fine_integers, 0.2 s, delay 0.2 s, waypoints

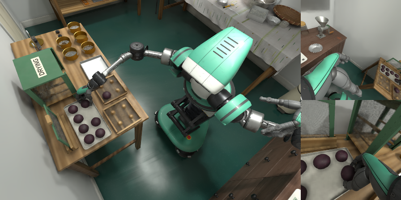R 735 -354 19, 23 23 -95, 70 -71 0, 35, tips 15 11 125, 15 79 126, 6 44 74, -10 40 66, -22 39 59. L 243 286 432, 46 -63 -63, -66 -72 24, 96, tips 15 12 123, 21 -106 124, 4 -106 125, -13 -107 122, -28 -104 102. Base. Camera 726 227 891, -34 -38 -86, -82 57 8
73548,-35401,1873,-27567,-11313,-4565,3518,1538,1092,12466,1524,7856,12561,637,4364,7396,-1010,4031,6578,-2159,3892,5948,24260,28639,43231,23361,-7605,9447,9600,1503,1197,12309,2111,-10564,12424,395,-10617,12530,-1256,-10692,12154,-2816,-10439,10221,0,0,0

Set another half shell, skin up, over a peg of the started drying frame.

73606,-35385,1260,-27549,-11434,-4479,1889,1548,1870,12370,1576,7129,12474,637,4364,7096,-1010,4031,6278,-2059,3892,5648,24450,28575,43240,23367,-7650,9437,9600,1502,1196,12309,2112,-10563,12425,394,-10616,12531,-1257,-10692,12153,-2816,-10438,10222,8,-15,0
